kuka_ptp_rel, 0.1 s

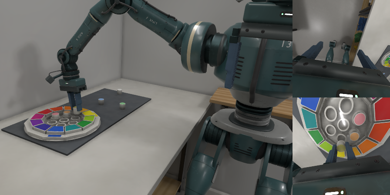R joints -44 135 -50 82 21 51 105, 259 -624 849, -1 18 -98, -5 -98 -18, 27. L joints 122 16 -99 75 -60 98 -121, 478 51 1126, 0 0 -100, 0 -100 0, 110. Torso joints 352. Base. Camera 874 62 1215, -82 -48 -32, -52 85 7

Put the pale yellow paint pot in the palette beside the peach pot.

R: PTP_REL {A1 -0.13, A2 -0.37, A3 0.31, A4 -0.10, A5 -0.33, A6 -0.29, A7 0.17}
R: GRIP(0.1)
L: PTP_REL {A1 -0.03, A2 -0.02, A3 -0.02, A4 -0.10, A5 -0.01, A6 0.01, A7 -0.08}
